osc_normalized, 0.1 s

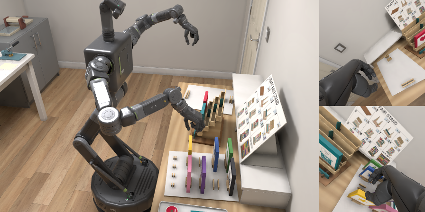R 515 -257 207, 1 1 -100, 99 12 1, 28, tips 15 25 124, 24 68 125, 6 68 125, -10 40 67, -21 39 60. L 369 431 360, 0 -1 -100, -100 0 0, 16, tips 15 -31 124, 24 -62 126, 6 -63 125, -10 -40 66, -21 -39 60. Base. Camera 661 -1388 1128, -22 79 -57, 96 26 -1

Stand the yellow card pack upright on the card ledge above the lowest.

[-0.008, -0.059, -0.058, 0.001, 0.001, 0.011, 0.40, 0.000, 0.000, 0.000, 0.000, 0.000, 0.000, 0.000, 0.000, 0.000, 0.000, 0.000, 0.000, 0.000, 0.000, 0.000, -0.002, -0.002, 0.001, 0.000, 0.000, 0.000, 0.67, 0.000, 0.000, 0.000, 0.000, 0.000, 0.000, 0.000, 0.000, 0.000, 0.000, 0.000, 0.000, 0.000, 0.000, 0.000, 0.000, 0.000, 0.000]
